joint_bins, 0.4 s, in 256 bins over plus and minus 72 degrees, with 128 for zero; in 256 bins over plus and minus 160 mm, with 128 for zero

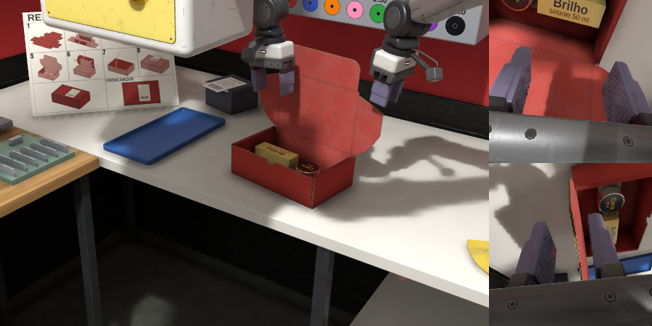R joints 89 48 -121 106 86 -53 -24, 473 -243 234, -1 15 -99, -99 16 3, 34. L joints 72 21 -101 102 72 -69 75, 434 9 212, -3 -14 -99, 15 98 -14, 69. Torso joints 572. Camera -758 -671 701, 76 48 -45, 54 -84 3

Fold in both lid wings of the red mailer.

128 128 128 128 128 128 128 92 138 135 124 127 139 132 60 187 127
